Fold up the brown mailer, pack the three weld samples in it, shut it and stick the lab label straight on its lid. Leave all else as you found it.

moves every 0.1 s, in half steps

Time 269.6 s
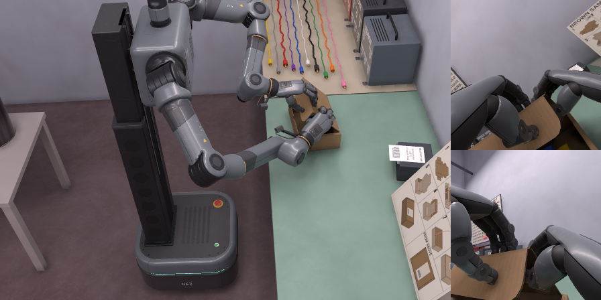C544 R558804608523533592577436503002t509534623i524551622m506553623r487554622e462773516 L547798612553584504416554493031t518478623i526430624m506430624r485431621e506755697

Lt499499500i500502500m500501500r500501500
Rt509530489i499489495m500496498r500496498 L501508504500500502500t499501500i500501500
R501500496501498496500t503511497i500496498m500498499r500499499 L503510506501500504500
R501506494500496490500t500499500i500501500m500501500r500501500 L505510505
R501512494500496490500m500502500r500502500 L507510505501500504500t499501500m500501500r500501500
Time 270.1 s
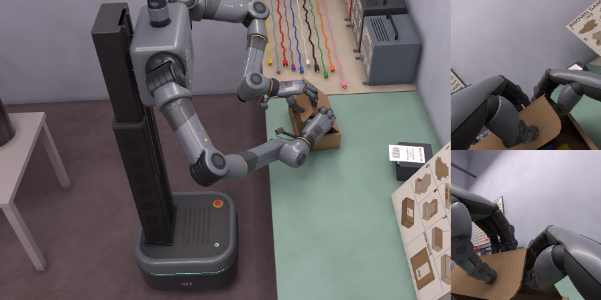C544 R559804608523531592575434503003t509532623i524551622m506553623r487553621e464772516 L547798612552585504415553493032t518478623i526430625m506429625r485430621e506755697

R503518491501496492500t500500499i500502500m500503500r500503501 L507508505501500504500t499501500i500501500
R502518489499496494500t500500499i500503500m500503500r500503500 L509508505501500504500
R503516493t500498499i500503500m500503500r500504500 L509508505501500504500
R503514493t504494500i501511501m500510501r499511500 L509506507501500504500i500497500m500497500r500496500
R501510496t507489500i502520501m500515502r499516500 L509504507501500504500i500501500m500501500r500501500
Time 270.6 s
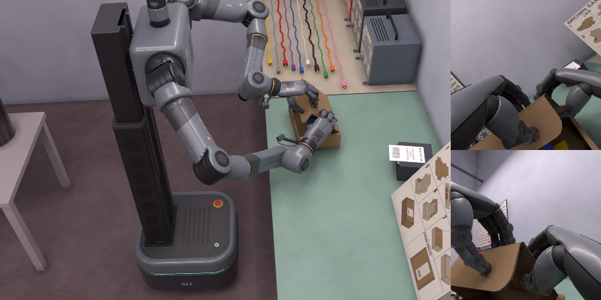C544 R559807606522530593571430506015t510527623i525558623m506559623r486560621e466772518 L548799612549587504413549494034t518480623i526430625m506430625r485430621e505755698

R501506494t508485500i502526501m500516502 L509504505r500501500
R501506492t508487500i501513501m500512501r499510499 Li500498500m500498500r500497500
R500506490t506491500i500503501r499506500
R500504490t504495500m500503500 Li500496500
R502502489t502497500i500499500m500503500r500504500
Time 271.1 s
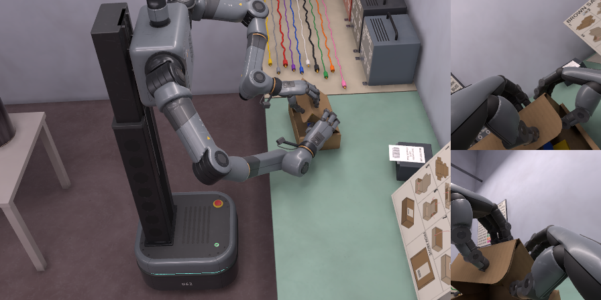C544 R559808603522530593571430506050t520511623i526577625m506576625r485576621e466772517 L548800612548588504413548494037t518480623i526427625m506427625r485427621e505754698

R502502488t499501500i500501500 Lt498499500
R502504475t497504501
R500504462t496505501 Li500501500
R503502457t498504500 Lt498498500
R507500454498502502500t499503500i500497500m500497500r500497500
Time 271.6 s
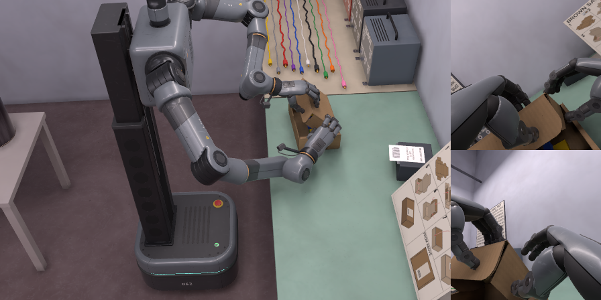C544 R559809595522530593571430506048t517514624i526578625m506578625r485579621e465769515 L548800612548588504413548494037t517480623i526427625m506427625r485426621e505754698

R511494456491506508500t500505500i499495500m500495500r500495500
R513488455482512513500t500505500i499495500m500495500e485458468
R513484457477514518500t500505500i500495500m500496500r500495500 Lt499499501
R511482456475516520500t500504500m500497500
R511480456473518521500m500499500
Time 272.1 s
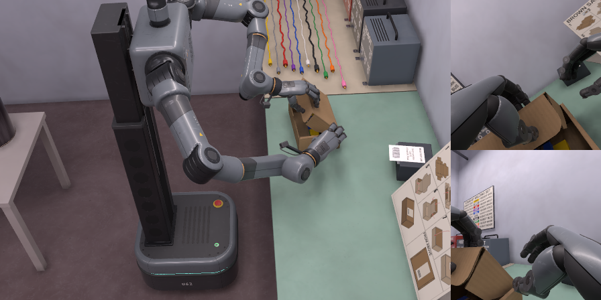C544 R562806582527547584580441508035t517520624i526572625m506572625r485572621e460759507 L548800612548588504413548494036t516479624i526427625m506427625r485426621e505754698

R511480456471518521500t500509498i500494498m500497499
R511478456471516523500t500501500i500499500m500499500
R509480458475516520500i500501500 Lt499500499
R506486475484510513500m500501501
Rm500501500 Lt500500499
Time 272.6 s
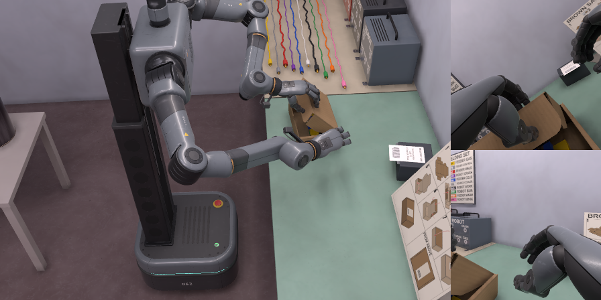C544 R564802571527569567590458507031t517523624i526570625m506571625r485571621e451754503 L548800612548588504413548494035t516479624i526427625m506427625r485426621e505754699

hold
R502502500
hold
L503504504e502496500
L494516503501500492500e501500496
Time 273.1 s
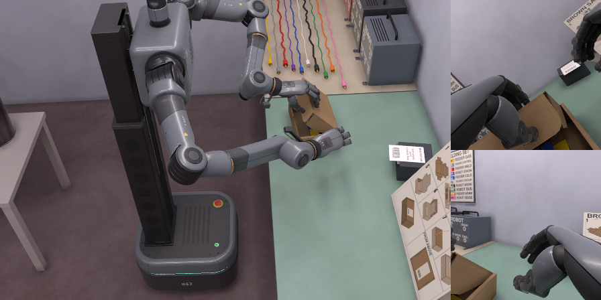C544 R564801571527569567590458507032t517522624i526571625m506571624r485571621e451754503 L548800612548588504413548494036t517479623i526427625m506427625r485426621e505754699

L488530504501500484500t500501501
L487538504503500479500
L488538504502500477500
L488536502501500480500
L492532501501500482500t499499500
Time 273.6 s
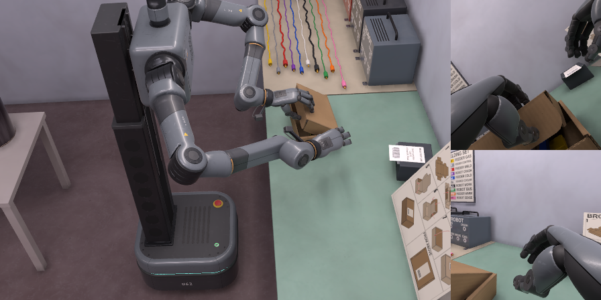C544 R564801571527569567590458507032t517522624i526571625m506571624r485571621e451754503 L545807613563578504422563495038t517481624i526427625m506427625r485426621e504760695

L498522500
L502510502501500496500
Lt500498500
Lt500498499
L505504503t500497499i500499500
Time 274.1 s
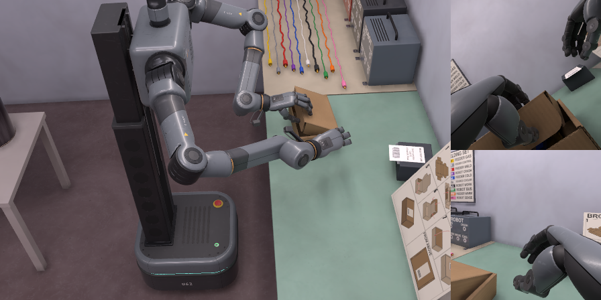C544 R564801571527569567590458507032t517522624i526571625m506571624r485571621e451754503 L544810612567574504426567495038t517481624i526427625m506427625r485426621e504761694

L505514503501498492500
L501524504502498488500
L496520503501500506500i500501500e498504498
L492512503498500527500e500492514
L494504503498500537500e502488522
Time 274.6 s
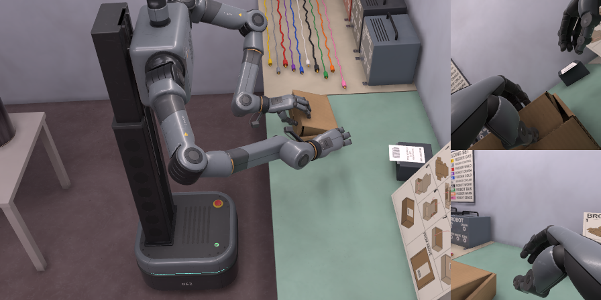C544 R564801571527569567590458507032t517522624i526571625m506571624r485571621e451754503 L542813612563577504423563495039t517481623i526425625m506425625r485426621e503763694

L494502503498498539500m500502500
L494500501496500539500i500502499
L494502501496500537500t500500501i500502499
L492510499499500531500t500501500m500504499e500494510
L492518499500500522500t500501500e501496504
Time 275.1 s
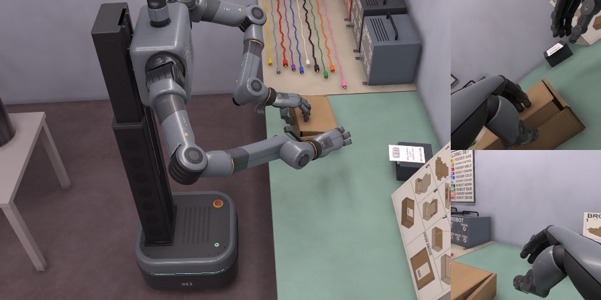C544 R564801571527569567590458507032t517522624i526571625m506571624r485571621e451754503 L539816613532595503406532494036t516479623i526427624m506425625r485426621e503761699

L492522499499500518500i500499501
L492524499499500516500
L496522499498500512500m500503499
L498520500499500508500
L498512500
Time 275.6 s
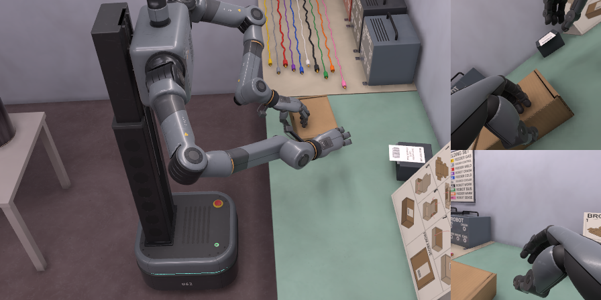C544 R564801571527569567590458507032t517522624i526571625m506571624r485571621e451754503 L538821612522598502403522493035t516479623i526426625m506429624r485426621e502762699

Lm500500501
Li500502500m500499501
hold
Lm500498501
Li500503499
Lm500497501
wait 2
Re499512504 Lm500497502
L502506502m500496502
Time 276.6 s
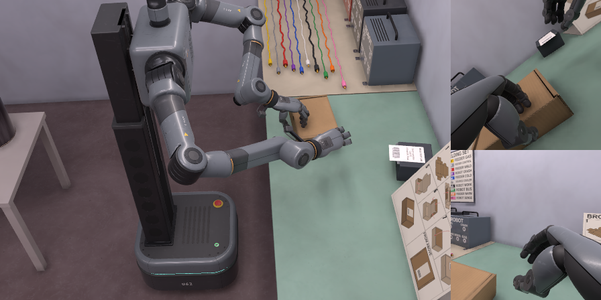C544 R564801571528569567590458507032t517522624i526571625m506571624r485571621e451755503 L537821612522598502403522493035t516479623i526427624m506428624r485426621e502762699

Re496512503
R500502502e497516505
Re497516505 Lm500495502
Re497514505 Li500500501
Re497516505
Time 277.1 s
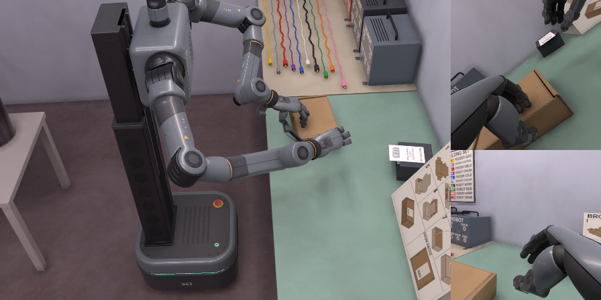C544 R564801571527569567590458507032t517522624i526571625m506571624r485571621e450758504 L537821612522598502403522493035t516479623i526428624m506428624r485426621e502762699

Re497518507 Li500499500m500495502
Re495520507 Li500499500
Re495520507 Li500499500
R500502500e495522509
Re494526511 Lm500495502
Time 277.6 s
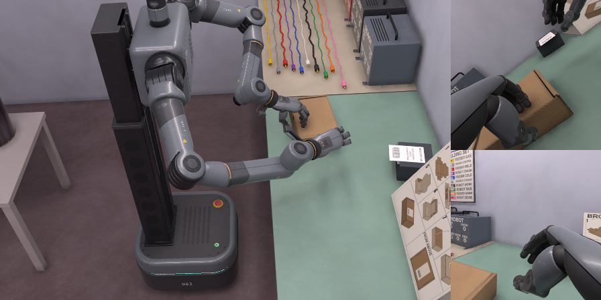C544 R564801571528569567590458507032t517522624i526571625m506571624r485571621e448763506 L537821612522598502403522494036t516479623i526427625m506427624r485426621e502762699

R502502502500498500500e494528511
R504502501498500498500e496528513 L504504501
R518502499490510491500e496526515 L506494501
R531502501483518483500e501526516 L507478505
R535502502480522477500e505528517 L508456521m500500499
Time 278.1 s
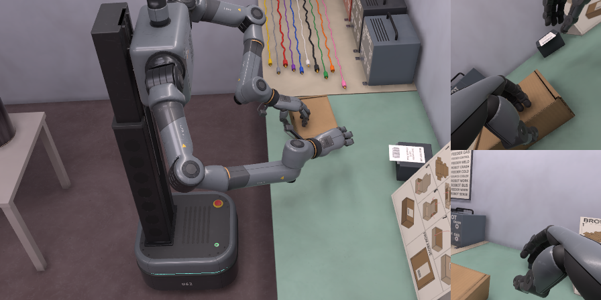C544 R568802571537571560588452504032t517522624i526571625m506571624r485571621e448771509 L538819613521598502402521493038t516479623i526427625m506422626r485426621e502761700

R535500504480522475500 L506444537498502500500m500503499
R533500505478522477500 L504446548498508502500m500504499
R535502504478522477500 L502460550500514502500m500503499e487456565
R537502504480522477500e510550545 L499478543502524500500
R537504502480524477500e509554553 L496494535502532500500
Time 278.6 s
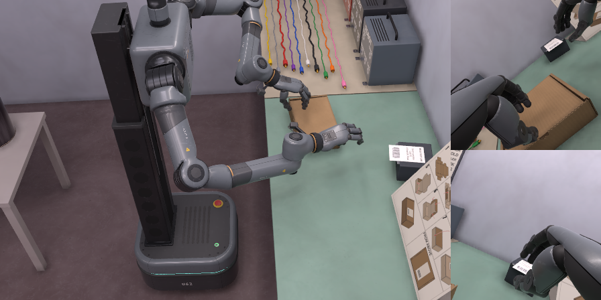C544 R577802571560570538577436498032t517522624i526571625m506571624r485571621e450781518 L539807623521598500402521501036t516479623i526427625m506426625r485426621e499751715

R535502502480522477500e507558564 L494502536500536502500
R535502504480522475500e507562578 L494504537500536502500
R535506504478522477500e511554579 L496504539500536502500
R537512502480522479500e522532559 L499504541500536502500
R545520503483518481500e542504532 L503502542500536502500
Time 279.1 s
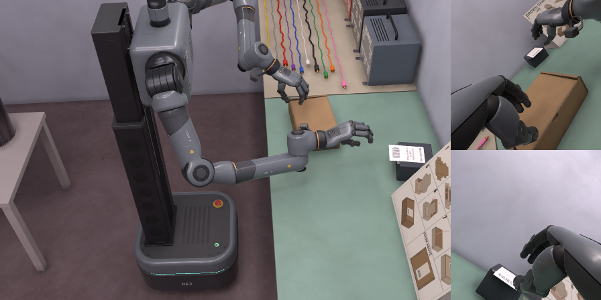C544 R589803570581559508559419498032t517522624i526571625m506571624r485571621e453795536 L538808634519598494409520537036t516479623i526427625m506427624r485426621e489742732

R555532503487514486500e562484516 L503502542500536502500
R567550501493508493500e579470513 L506504546500536502500
R569558499e584464514 L508504547500536502500
R544538497e553474511 L510504549500536502500
L512504549500536502500
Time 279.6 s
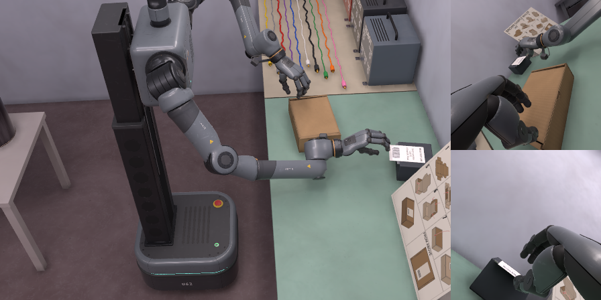C544 R604813570585553499553415499032t517522624i526571625m506571624r485571621e471788540 L539809645515598490425518563036t517479623i526427625m506427624r485426621e478731742

L512502549500536502500
L514500548501536504500
L520502547500536502500
L526502546500536502500
L531502550500536502500
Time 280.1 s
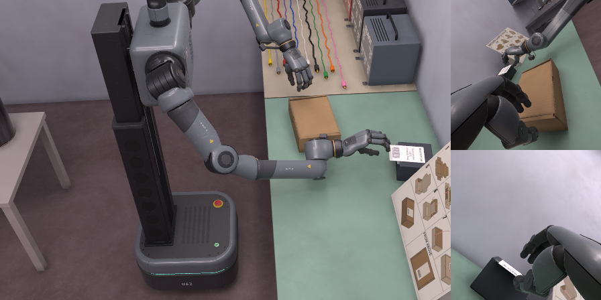C544 R604814570585553499553415499032t517522624i526571625m506571624r485571621e471788540 L543810659509599485453517587036t517479623i526427625m506427624r485426621e480714738

L535498551502534502500e542446448
L533500549502536502500e538478459
L532502547502536502500e535500468
L536502545502536502500e534518474
L533504539501534504500e529530481
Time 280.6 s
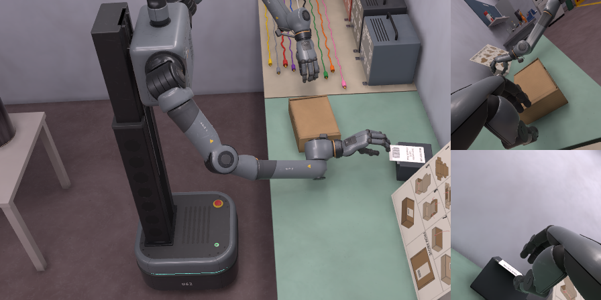C544 R604814570585553499553415499032t517522624i526571625m506571624r485571621e471788540 L552809671504599484481516597036t517479623i526427625m506427624r485426621e490708728

L520502521501520504500e518524489
Le507508495
hold
L498498500
hold
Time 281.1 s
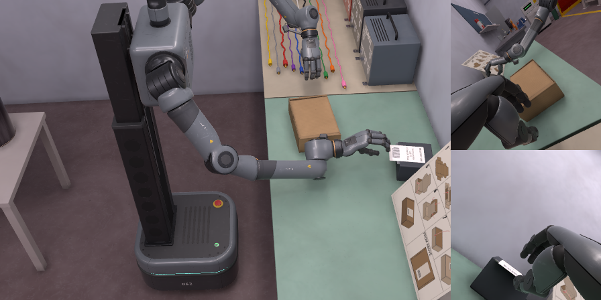C544 R604814570585553499553415499032t517522624i526571625m506571624r485571621e471788540 L555809675501599485493515599036t517479623i526427625m506427624r485426621e492711727

hold
L502502500
L500502500
hold
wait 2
Lt506498501i500495500m500499501
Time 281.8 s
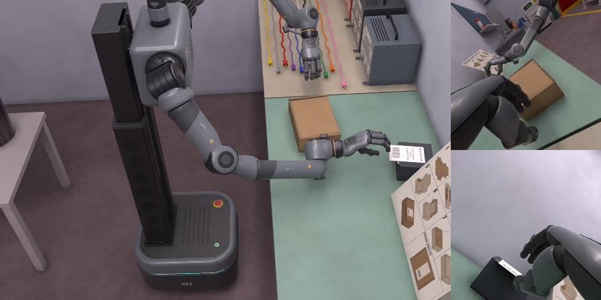C544 R605814570585553499553415499032t517522624i526571625m506571624r485571621e471788540 L555810675501599485493515599036t517479623i526427625m506427624r485426621e492711727

Lt531483498i502481500m500488502r499494501
Lt550462485i505452489m500459501r498482501
Lt547444467i506443478m500440491r495450491
Lt518437456i505453474m500441480r494439477
Lt489449463i503477483m500461477r495453476
